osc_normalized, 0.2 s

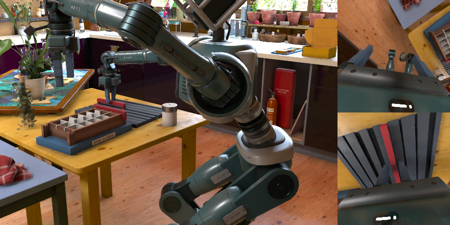R 481 -604 50, 0 0 -100, -57 -82 0, 29. L 482 196 330, 0 0 -100, 0 -100 0, 110. Base. Camera 184 1298 564, 0 -96 -29, -100 0 0

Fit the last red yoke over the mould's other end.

[0.002, -0.006, 0.001, 0.000, 0.000, 0.000, 1.00, 0.000, 0.000, 0.000, 0.000, 0.000, 0.000, -1.00, 0.000, 0.000, 0.000]
